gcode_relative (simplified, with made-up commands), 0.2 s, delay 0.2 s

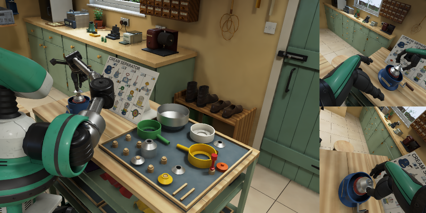R 679 70 159, 0 0 -100, 96 27 0, 35, tips 15 22 124, 23 72 125, 6 72 126, -10 40 66, -22 39 60. L 577 242 171, 25 -78 -57, -95 -31 1, 96, tips 15 12 123, 23 -106 124, 6 -106 125, -10 -40 66, -21 -39 60. Base. Camera -562 -569 738, 88 13 -45, 17 -98 5

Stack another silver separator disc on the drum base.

T1 G91 G1 X0.0 Y0.2 Z-5.5 A0.0 B0.0 C0.0 S35.9
